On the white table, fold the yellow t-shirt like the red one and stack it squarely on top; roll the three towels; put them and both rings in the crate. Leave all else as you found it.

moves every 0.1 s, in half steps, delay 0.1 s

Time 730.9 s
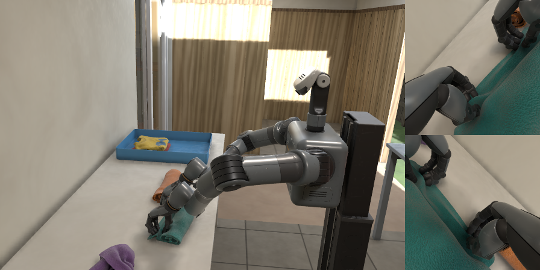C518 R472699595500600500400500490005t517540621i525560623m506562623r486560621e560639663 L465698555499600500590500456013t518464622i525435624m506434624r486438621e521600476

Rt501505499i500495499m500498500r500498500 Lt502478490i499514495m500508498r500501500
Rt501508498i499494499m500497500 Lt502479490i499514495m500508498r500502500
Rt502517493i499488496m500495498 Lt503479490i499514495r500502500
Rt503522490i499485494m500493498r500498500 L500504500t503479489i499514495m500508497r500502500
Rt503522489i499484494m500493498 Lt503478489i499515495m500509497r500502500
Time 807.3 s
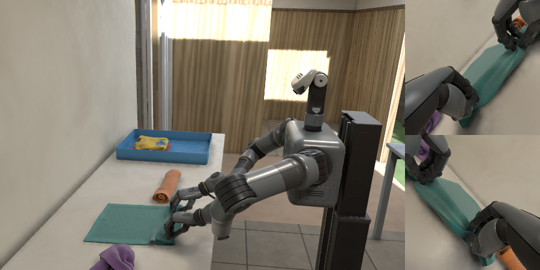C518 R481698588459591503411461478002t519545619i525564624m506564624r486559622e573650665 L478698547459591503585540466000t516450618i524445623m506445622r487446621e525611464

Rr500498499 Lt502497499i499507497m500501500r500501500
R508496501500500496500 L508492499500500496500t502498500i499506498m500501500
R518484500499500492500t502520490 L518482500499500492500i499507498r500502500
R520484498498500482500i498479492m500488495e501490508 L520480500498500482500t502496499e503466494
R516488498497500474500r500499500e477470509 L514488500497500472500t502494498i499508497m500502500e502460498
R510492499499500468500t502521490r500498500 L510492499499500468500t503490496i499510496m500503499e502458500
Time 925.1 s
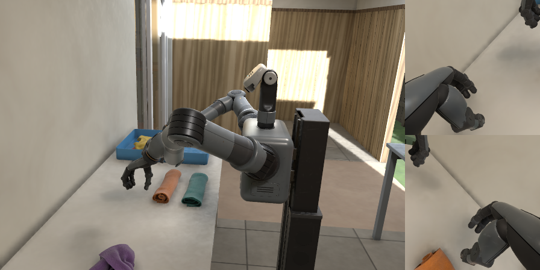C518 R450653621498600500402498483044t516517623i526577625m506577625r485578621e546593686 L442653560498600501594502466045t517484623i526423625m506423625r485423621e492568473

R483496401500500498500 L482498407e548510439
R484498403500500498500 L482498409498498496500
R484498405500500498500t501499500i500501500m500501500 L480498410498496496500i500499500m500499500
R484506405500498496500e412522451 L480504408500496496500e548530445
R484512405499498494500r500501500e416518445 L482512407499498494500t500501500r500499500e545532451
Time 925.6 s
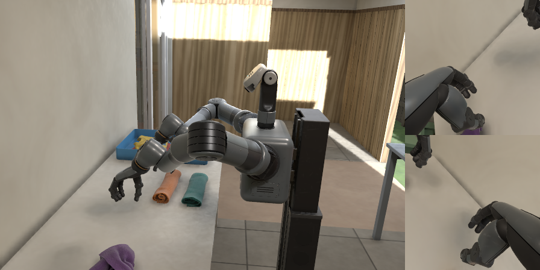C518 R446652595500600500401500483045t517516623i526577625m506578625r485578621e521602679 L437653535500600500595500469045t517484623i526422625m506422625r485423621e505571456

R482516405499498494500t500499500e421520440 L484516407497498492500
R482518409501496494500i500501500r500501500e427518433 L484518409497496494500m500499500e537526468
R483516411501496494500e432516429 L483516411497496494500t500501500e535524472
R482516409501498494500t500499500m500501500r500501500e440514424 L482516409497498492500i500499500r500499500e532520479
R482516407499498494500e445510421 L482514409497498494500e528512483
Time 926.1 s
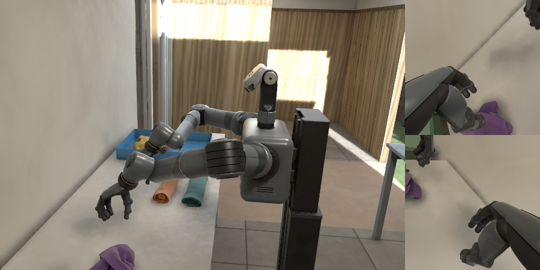C518 R441657570507600502402507480046t517515623i526579625m506578625r485578621e500607661 L433657510506600499596494472047t517485623i526422625m506421625r485422621e516579446

R482516407499498494500t500499500 L484516407497496494500t500501500i500499500
R482514407501498494500 L484516409497496494500
R484516409501496494500t500499500i500501500m500501500r500501500 L484518409497498492500t500501500i500499500m500499500r500499500
R484516409500496496500 L482516409497498492500
R483516411500498496500t500499500i500501500 L482516409497498494500t500501500
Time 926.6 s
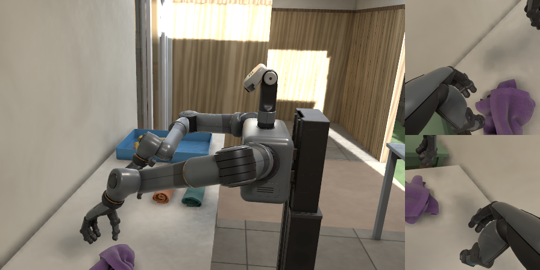C518 R437661545513599503403514478048t517514623i526579625m506580625r484579621e488610638 L428662486513599497596487474049t517486623i526421625m506421625r485421621e522581442

R482516409501498494500e484498405 L482514409497498494500
R485516415501498494500 L485514415497498494500
R490508447500498498500 L491508449498498496500
R496502482 L498504482
hold
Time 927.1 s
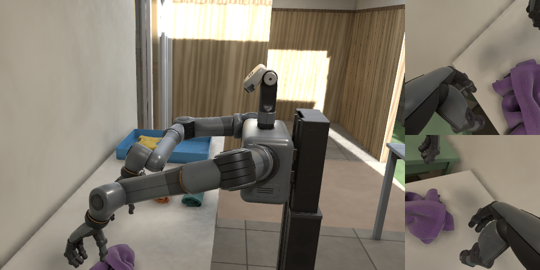C518 R433665525517598505405518476049t517514623i527580625m506580625r484580621e484610615 L425665466517598497595482476050t516486623i527421625m506420625r484420621e522583442

hold
L500498502
hold
R500502498 L498502498
R498502502
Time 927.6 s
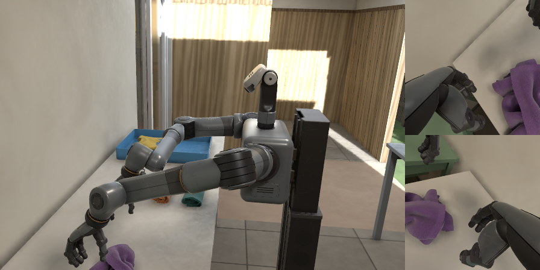C518 R433665526517598505404517476049t517514623i527580625m506580625r484580621e484610615 L425665466517598496595482476050t516486623i527421625m506420625r484420621e522583442

hold
hold
hold
L500500500
R508496517498500502500 L497500512498504496500t500499500i500501500m500501500r500501500
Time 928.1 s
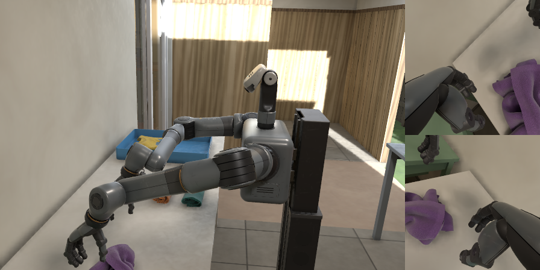C518 R433665526517598505404517476049t517514623i527580625m506580625r484580621e484611616 L425665467517598496595482476050t516486623i527421625m506420625r484420621e522583442

R521490546497498506500 L492498535495512487500
R529486569497498510500 L488496554492518481500t500497500r500502500
R532486577497498512500 L486494562490520479500t501493499i500504499m500502499
R534486577497498510500e521496588 L488496560490520479500t500499500i500501500m500501500r500502500
R534486573499498510500e527492586 L490498555492520479500t501493500i500504500m500503500
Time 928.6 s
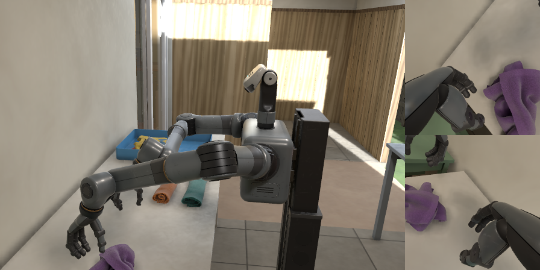C518 R439662540509600502404509475050t517514623i527580625m506580625r484580621e486611632 L422664477530594486588467465043t517482623i526423624m506422624r485422621e511581447

R534486571499498510500e531492579 L490500553492520479500t500500501i500501500m500502500r500502500
R534486571499498510500e537492579 L488498554492518479500t500497500i500502500
R531488569497496510500 L490506555490518479500t500492499i500505500m500503500r500502500
R531492561497496508500 L494520555486518479500t500501500i500501500m500502500
R530494551499496508500 L497530551484518480500t500501500m500501500r500502500
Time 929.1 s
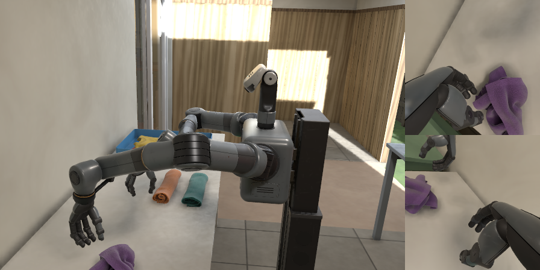C518 R448659559498600499404498472050t517514623i527580625m506580625r484580621e495609654 L420665492544585472572447455034t517476623i526427624m506425625r485425621e495580460

R529494547499496508500 L495532549484518482500t500504500i500499500m500501500
R529494547499496508500 L495534549484520482500t500501500i500501500r500502500
R530494551497498508500 L497534551484518480500e451530574
R527496545497498506500 L499530546486516483500t500499500i500500501e461528567
R519498532498498504500 L499522532491512489500t500494500i500502500m500502500e475520549
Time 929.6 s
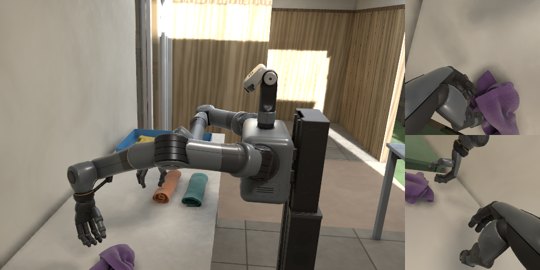C518 R455657572490599496405490469050t517514623i527580625m506580625r484580621e508609669 L420673504553570452552429454036t517479623i526427624m506427625r485427621e481587478

R516498516500496504500 L498516522493508491500t500498500i500501500m500501500
R517498504500494504500e523572510 L498514518493508493500t500501500
R516500514e536644500 L500514518493508493500
R513502525500500502500e546672483 L503516512495506494500
R509502525500502504500e550666461 L506518503496502496500
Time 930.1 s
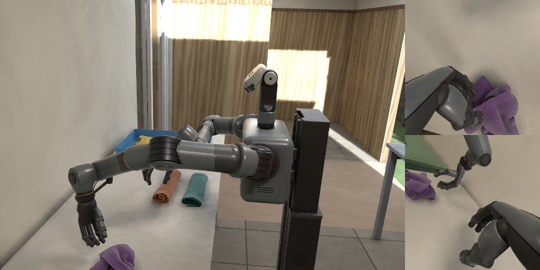C518 R459656577487599495407486466050t517514623i527580625m506580625r484580621e517623674 L420678510554562443542421455034t517478623i526428625m506428625r485427621e476592489

R510500517e550654440 L509520491496500496500
R510502515500502502500e554638424 L510522485498500496500
R510502515500500502500e555622412 L511522487498500496500
R508504517500500502500e554604404 L509520491
R507504513500502502500e539568428 L506514495498500498500
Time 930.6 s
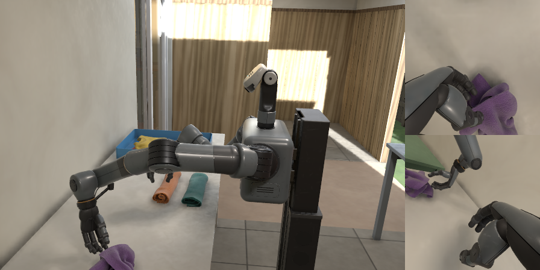C518 R462656582484599494407483467050t517514623i527580625m506580625r484580621e531662658 L422683508556558441540419457034t517479623i526428625m506428625r485427621e475595490

R505502506e517528466
hold
hold
hold
R500500500 L502500500
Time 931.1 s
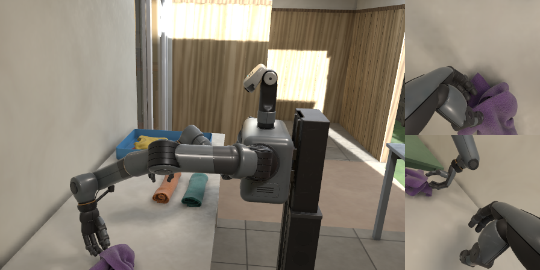C518 R462656583484598494407483468050t517514623i527580625m506580625r484580621e536670649 L422685507556557440539418458034t517479623i526428625m506428625r485427621e475596490

hold
R500500502 L500500500
hold
hold
L501500494i500501500m500501500r500502500
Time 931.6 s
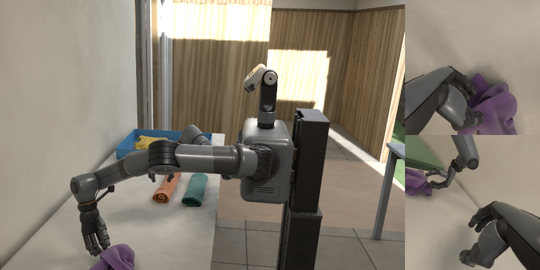C518 R462656584484598494407483468050t517514623i527580625m506580625r484580621e536670649 L422685507556557440539418458034t517479623i526428625m506428625r485427621e475596490

L503500486t500497500i500502500
L504502481t501490498i500505499m500503499r501506500
L504502481t500499500i500501500m500501500r500503500
L504500485t500496500i500503500m500502500r500505500
L507500489t499503501i500499500m500500501r500498500
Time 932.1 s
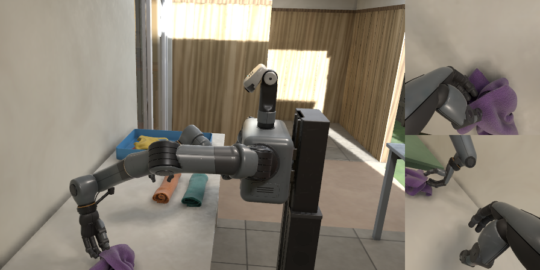C518 R462656584484598494407483468050t517514623i527580625m506580625r484580621e536670649 L423685504556558440539418458027t517474623i526431624m506430624r486432621e475596488

L509500491i500499500
L511500489m500501500
L511500489
L509500489r500500499
L509500491
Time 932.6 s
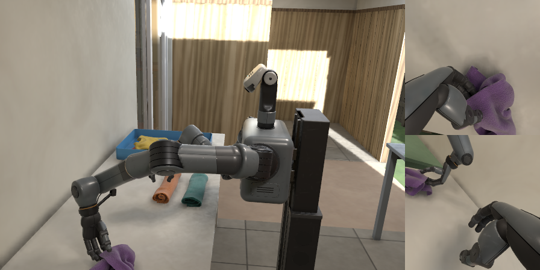C518 R462656584484598494407483468050t517514623i527580625m506580625r484580621e536670649 L426685501556558440539418458029t517476623i526431624m506431625r485430621e477594485

L509500491t500497500i500502500m500503500r500504500
L507500493t500496500i500504500m500504500
L504500496t500499500i500501500m500501500r500504500
Lt501493498i500503499m500502499r500505500
Lt501485496i499507498m500504498
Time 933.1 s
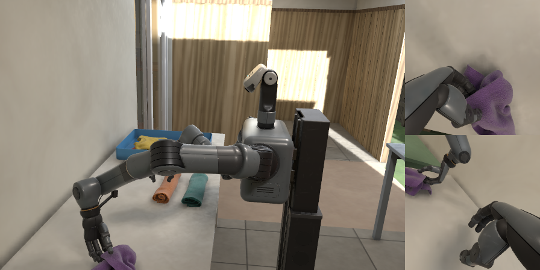C518 R462656584484598494407483468050t517514623i527580625m506580625r484580621e536670649 L427685499556558440539418458023t517473623i525433624m506434625r486434621e478593482

Lt502476492i499513497m500507498r500503500
Lt503473489i499515495m500508497
Lt503479491i499513496m500508498r500502500
Li499513495m500507498r500503500
Lt503481491i499514495m500508498r500504500
Lt503480490i499516494m500508497r500504500
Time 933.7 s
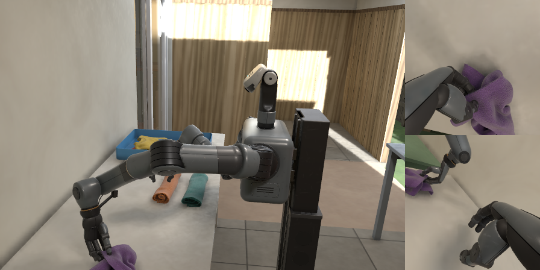C518 R462656584484598494407483468050t517514623i527580625m506580625r484580621e536670649 L427685499556558440539418458000t518456619i525440623m506440623r486439621e478593482

Lm500509497
Lt503479490i499517494r500502500
Lm500509497r500502500
Lt503478489i499517493
Li499518493m500510496r500502500
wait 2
Lt503477488m500510496
Li498519492
L500500502r500501500
hold
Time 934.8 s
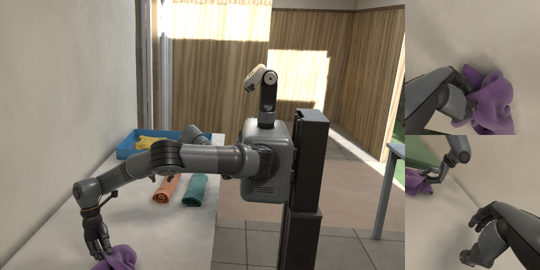C518 R462656584484598494407483468050t517514623i527580625m506580625r484580621e536670649 L427685499556558440539418458000t518456620i525440624m506442624r487446621e478593482

hold
L502500500
hold
hold
L500490500502500502500
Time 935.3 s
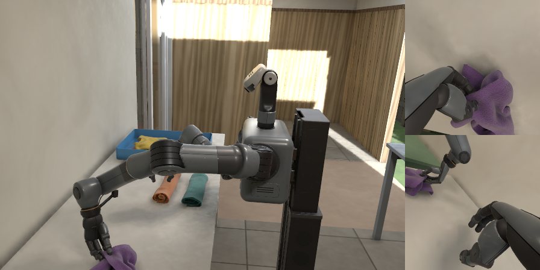C518 R462656584484598494407483468050t517514623i527580625m506580625r484580621e536670649 L427685499556558440539418458000t518456620i525440624m506442624r487447621e478593482

L498480502504500504500
L498474502505500506500
L500474500505500506500
L500476500507500505500
L500474502507500505500e513476487
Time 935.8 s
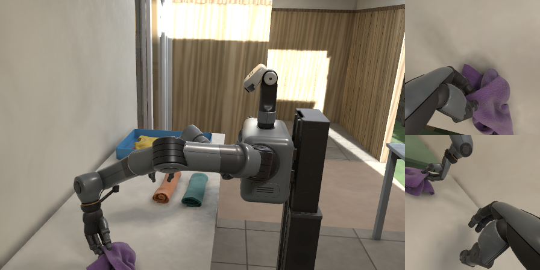C518 R462656584484598494407483468050t517514623i527580625m506580625r484580621e536670649 L427681500554561442542421455000t518456620i525440624m506442624r487447621e480590479

L507470509509496509500
L514464515514494515500
L518460518518494516500
L518458520518492516500
L518458520516492516500
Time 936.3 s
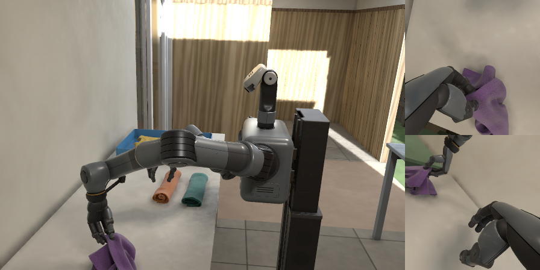C518 R462656584484598494407483468050t517514623i527580625m506580625r484580621e536670649 L430671503547574453553433448000t518456620i525440624m506442624r487447621e486582471

L516460518516492516500
L516460518516492516500
L518462518516494514500e539480470
L511478511509496509500
R500498500 L504492504
